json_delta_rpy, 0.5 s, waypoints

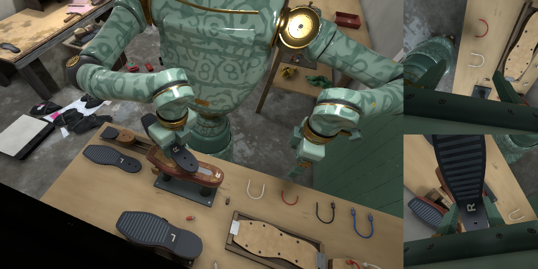R 429 13 1025, 2 -3 -100, -89 45 -3, 45. L 336 339 1006, 0 0 -100, 100 -2 0, 88. Base. Camera 686 163 1498, -56 -16 -81, -32 95 3

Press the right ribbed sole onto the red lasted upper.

{"right": {"position": {"x": -31.5, "y": 64.0, "z": -17.9}, "rotation": {"roll": -0.8, "pitch": 1.5, "yaw": 27.1}, "grip": 0.38}, "left": {"position": {"x": -0.3, "y": 0.4, "z": 0.3}}, "base": {"forward": 0.2, "left": 0.1, "turn_left": 0.0}}
